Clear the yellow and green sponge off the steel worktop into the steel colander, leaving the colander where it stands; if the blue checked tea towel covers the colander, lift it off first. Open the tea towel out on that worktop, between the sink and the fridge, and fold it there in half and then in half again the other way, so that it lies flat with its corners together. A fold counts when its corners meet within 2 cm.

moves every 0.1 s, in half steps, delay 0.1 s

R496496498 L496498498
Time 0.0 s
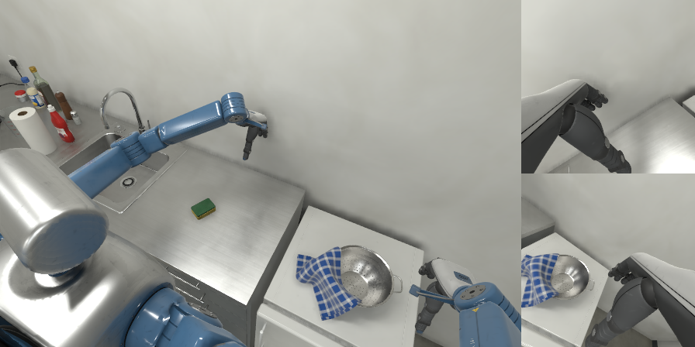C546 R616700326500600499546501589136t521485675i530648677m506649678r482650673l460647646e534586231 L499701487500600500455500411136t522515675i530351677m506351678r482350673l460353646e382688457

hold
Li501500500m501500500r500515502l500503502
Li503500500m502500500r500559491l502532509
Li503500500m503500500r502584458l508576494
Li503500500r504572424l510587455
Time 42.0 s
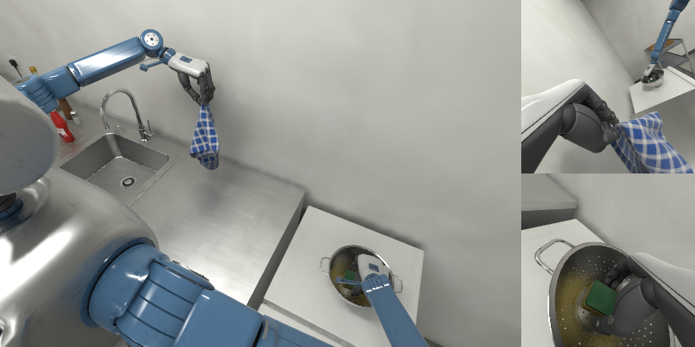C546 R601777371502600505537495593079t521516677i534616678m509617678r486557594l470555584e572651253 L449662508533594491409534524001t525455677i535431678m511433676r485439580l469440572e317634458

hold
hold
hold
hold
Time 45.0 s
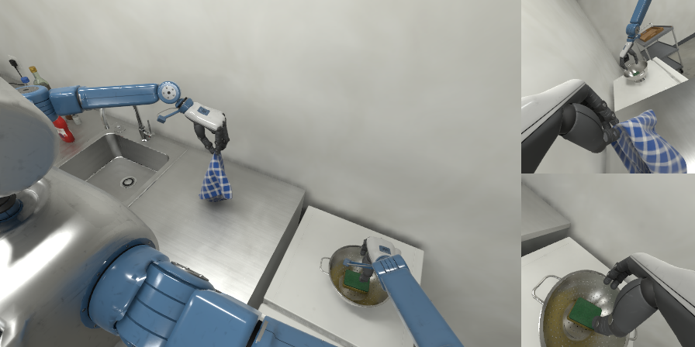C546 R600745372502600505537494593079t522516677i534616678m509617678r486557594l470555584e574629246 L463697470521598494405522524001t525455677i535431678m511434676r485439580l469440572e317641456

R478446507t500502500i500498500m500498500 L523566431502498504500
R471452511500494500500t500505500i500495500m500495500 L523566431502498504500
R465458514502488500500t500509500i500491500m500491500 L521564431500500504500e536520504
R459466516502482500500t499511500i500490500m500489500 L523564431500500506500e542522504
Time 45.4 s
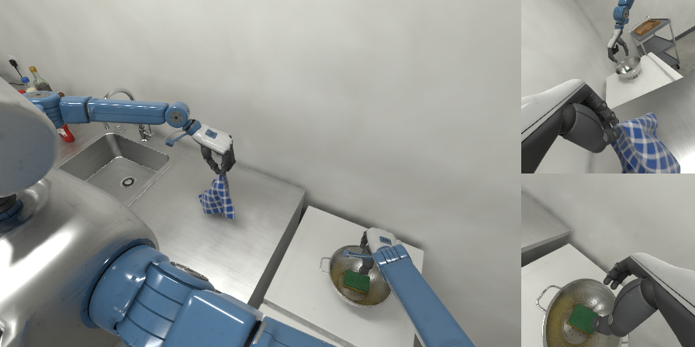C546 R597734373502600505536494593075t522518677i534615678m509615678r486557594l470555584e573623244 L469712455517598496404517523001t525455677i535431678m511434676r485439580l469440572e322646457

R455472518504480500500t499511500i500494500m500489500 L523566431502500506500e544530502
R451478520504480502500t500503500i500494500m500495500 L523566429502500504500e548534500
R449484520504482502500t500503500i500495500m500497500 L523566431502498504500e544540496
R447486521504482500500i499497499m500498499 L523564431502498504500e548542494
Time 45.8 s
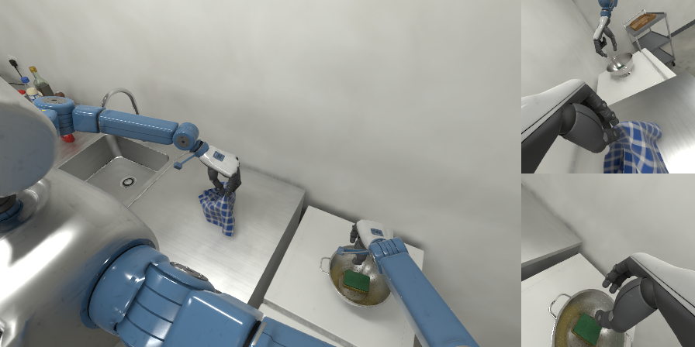C546 R588729377502600507523492597053t521530677i534605678m508602678r486557594l470555584e573622244 L474727441512599496404513523001t525455677i535431678m511434676r485439580l469440572e330652457

R447490521504482500500t501510498i499495499m500494498r500500497l500501498 L523566431502500506500e550546492
R449490520502482500500t500502500i500499500m501500500r499500500l500500501 L523566431502500506500
R447490521502482500500r500500501l500500501 L523566431502500504500
R447490521504484500500m500503501 L521560435502498504500
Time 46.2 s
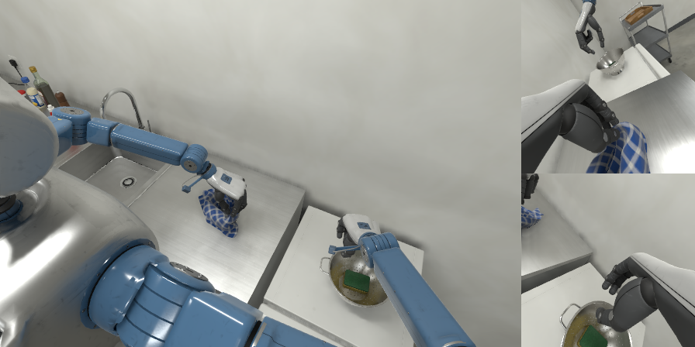C546 R577727382501600510509490599042t522535676i533599678m509598677r486557592l470556583e574625245 L480742426508600497403508523001t525455677i535431678m511434676r485439580l469440572e340661456

R447490523504484502500i500501500 L517554441502498504500
R447490523504482500500 L516546449502500504500
R451490520504484500500 L512542457
R457492518502486500500 L512538459502500502500
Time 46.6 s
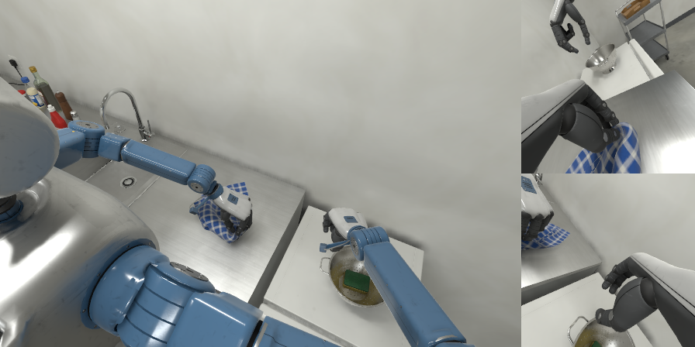C546 R567725387500599512496488599048t521532677i534601678m509601678r486557594l470555585e574629247 L485754414504600498403504522001t525455677i535431678m511434676r485439580l469440572e349672451

R463492514502488500500 L512536459502500504500
R470494509502490500500 L510530465
R478494507502494502500 L507524472502500502500
L501514484
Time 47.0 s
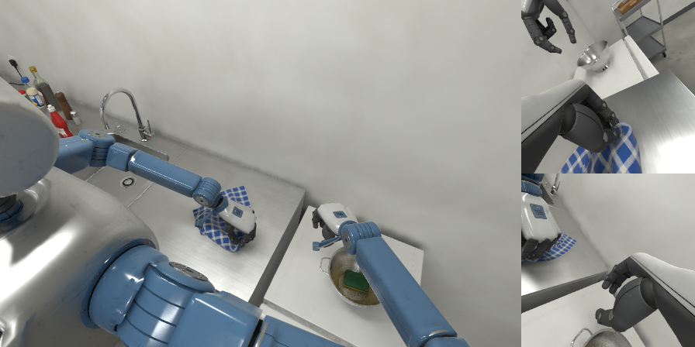C546 R559724391499599514487486598048t521532677i534601678m509601678r486557594l470555585e575633250 L488763406501600499402501522001t525455677i535431678m511434676r485439580l469440572e356680447

R494496500
R496498498500500500500
hold
hold
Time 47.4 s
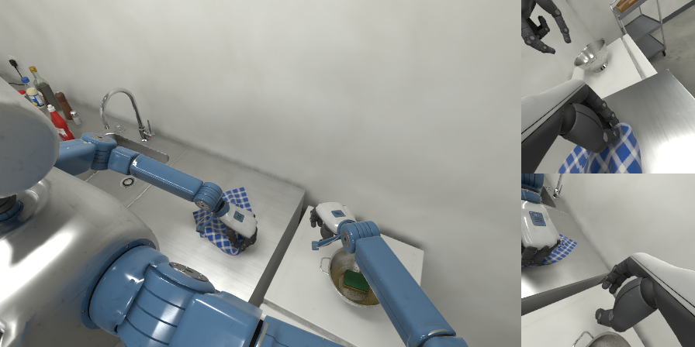C546 R558724391498599514486486598048t521532677i534601678m509601678r486557594l470555585e575633250 L488764404501600500402501522001t525455677i535431678m511434676r485439580l469440572e356681446

hold
Lt500467489i495512495m497509495r500500501l501501501
Lt498481494i499496500m498496498r500502506l500500503
Lt497497499i499484501m500483501r500504512l502504507
Lt497504500i500481501m500478502r500502507l501502506
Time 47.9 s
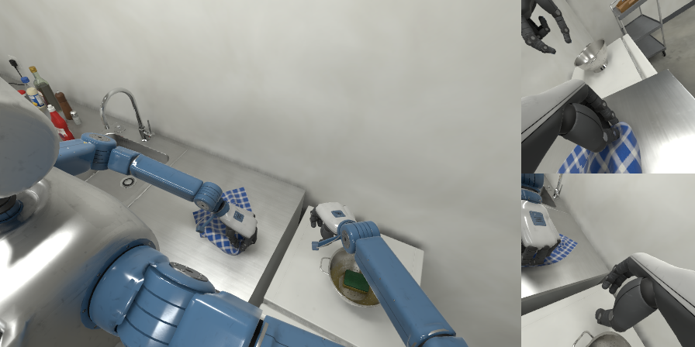C546 R558724391498599514486486598048t521532677i534601678m509601678r486557594l470555585e575633250 L488764404501600500402501522004t524451676i534425679m509426676r486441586l469442576e356681446

Lt497509501i499481501m499479502
Lt498509501i499489499m499488501r500500503l500501502
Lt499503500i500497499m499497500r500501504l500500502
Lr500501504l500500502
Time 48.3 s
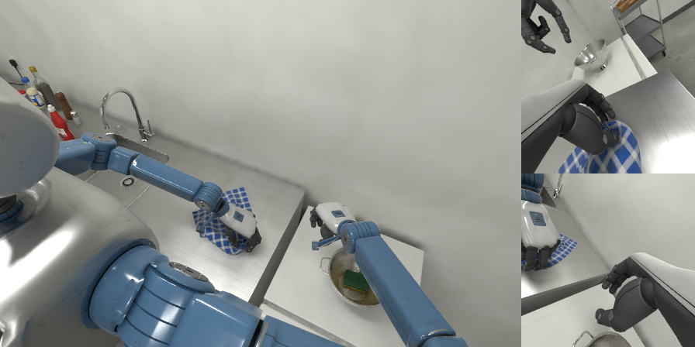C546 R558724391498599514486486598048t521532677i534601678m509601678r486557594l470555585e575633250 L488764404501600500402501522031t521459677i533407678m509407678r486442590l469444580e356681446

L498488498m500502500l501500502e508488506
L498472498r500500501l501500502
L498456500l501500502
L496448502l500500502
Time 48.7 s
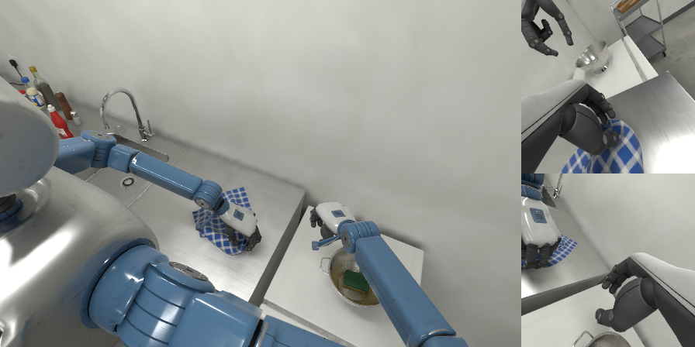C546 R558724391498599514486486598048t521532677i534601678m509601678r486557594l470555585e575632250 L488761404501600500402501522029t521459676i534409678m509409678r486443594l470444583e356679447

L494440508
L491434514l500501501
L481428527
L474418543e475438531
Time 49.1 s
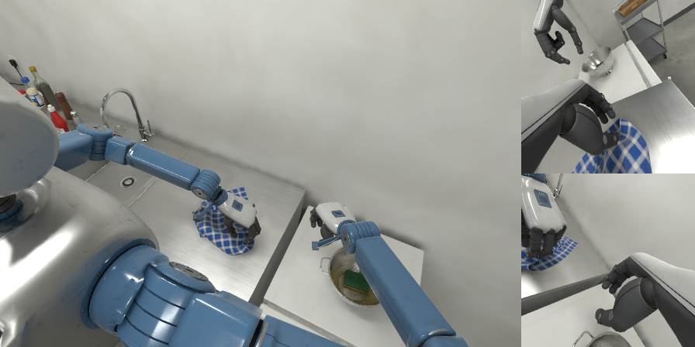C546 R558724391498599514486486598048t521532677i534601678m509601678r486557594l470555585e575632250 L487748407501600500402501522029t521459676i534409678m509409678r486443594l469444585e355673451

L461424558t500504500i500496500m500496500
L445444571498498500500t500507500i500493500m500492500
L432468579t500508500i500492500m500492500
L424484582498496498500
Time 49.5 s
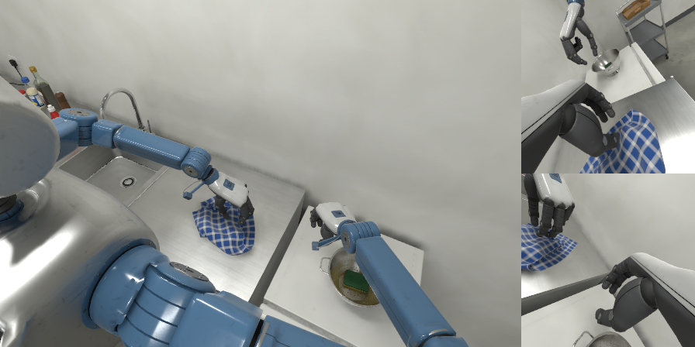C546 R558724391498599514486486598048t521532677i534601678m509601678r486557594l470555585e575633250 L478734420502600500402502521039t521464676i534404678m509403678r486443594l469445585e345661456

L424492582
L424496582498496500500e424466498
L426496584500496500500e430466495
L426496582500496498500e429472489
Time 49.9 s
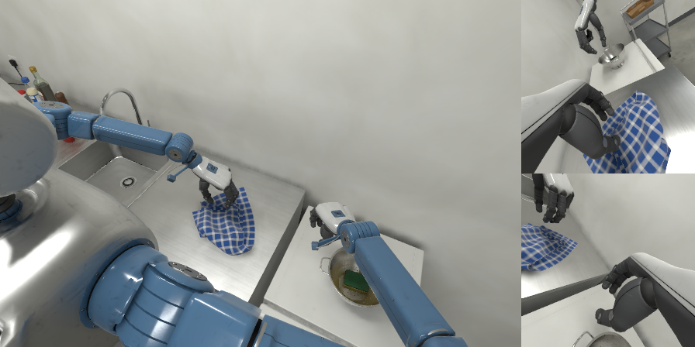C546 R558724391498599514486486598048t521532677i534601678m509601678r486557594l470555585e575632250 L463732437504600499402504519046t521467676i534400678m509400678r486443594l469445585e326654456

L424496582e433476485
L424496582500498500500e439478485
L424496582500496500500e443484483
L424496580498496498500e449486482
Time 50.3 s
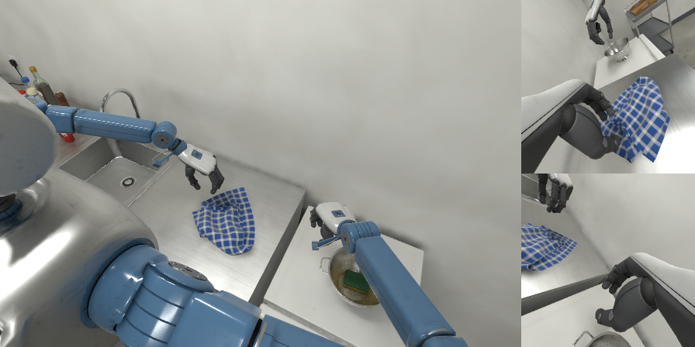C546 R558724391498599514486486598048t521532677i534601678m509601678r486557594l470555585e575633250 L445731457505600499402506517046t521467676i534400678m509400678r486443594l469445585e306648451

L424496582e453486482
L426496582500496498500e459490482
L426496580e465492484
L424496580500496500500
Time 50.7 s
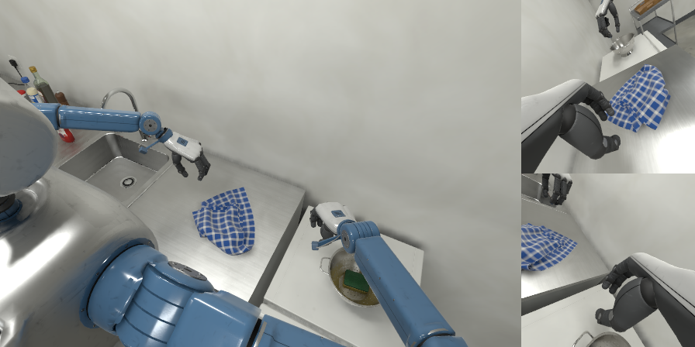C546 R558724391498599514486486598048t521532677i534601678m509601678r486557594l470555585e575632250 L429731474508600499401508514046t521467676i534400678m509400678r486443594l469445585e296645446

L428496578
L433496571500498498500
L445496559500498498500
L460496542500498500500
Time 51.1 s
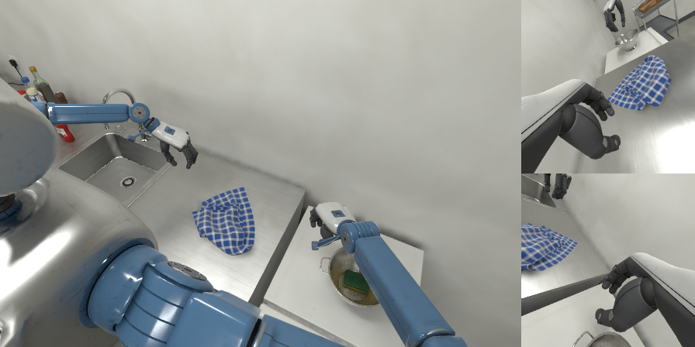C546 R558724391498599514486486598048t521532677i534601678m509601678r486557594l470555585e575632250 L416730488509600499401509513046t521467676i534400678m509400678r486443594l469445585e291645443

L479498523
L492498506
hold
L498498498
